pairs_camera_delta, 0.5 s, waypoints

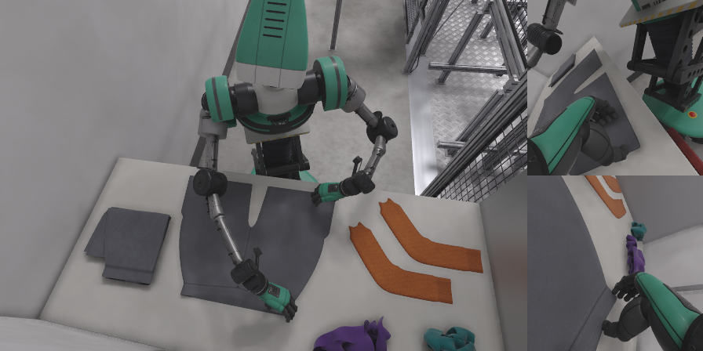R 52 446 990, 3 80 60, 98 10 -18, 50, tips 15 14 124, 21 80 125, 4 79 125, -12 80 122, -28 82 109. L 251 89 1180, 8 48 87, 98 13 -16, 50, tips 15 -14 124, 21 -80 125, 4 -80 125, -12 -80 122, -28 -82 109. Base. Camera 1950, -8 -49 -87

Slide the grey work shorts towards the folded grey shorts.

R: position x=+0 y=+3 z=+2 grip=-1 thumb thumb_x=+0 thumb_y=+0 thumb_z=+0 index index_x=+0 index_y=-1 index_z=+1 middle middle_x=+0 middle_y=+0 middle_z=+0 ring ring_x=+0 ring_y=+0 ring_z=+0 little little_x=+0 little_y=-1 little_z=+0 | L: position x=+1 y=+2 z=+4 rotation rx=-0.1 ry=+0.0 rz=+0.0 grip=+1 thumb thumb_x=+0 thumb_y=+0 thumb_z=+0 index index_x=+0 index_y=+1 index_z=+1 middle middle_x=+0 middle_y=+1 middle_z=+0 ring ring_x=+0 ring_y=+0 ring_z=+0 | base forward=+0 left=+0 turn_left=+0.0
